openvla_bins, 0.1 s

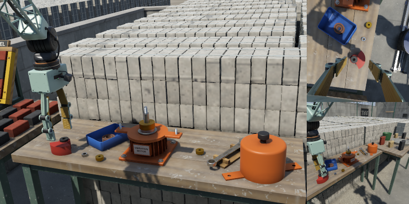R -355 102 1284, 8 94 34, -35 34 -87, 94. Camera 1402, -7 -94 -34

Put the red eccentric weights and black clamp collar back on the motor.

128 129 128 128 128 128 136
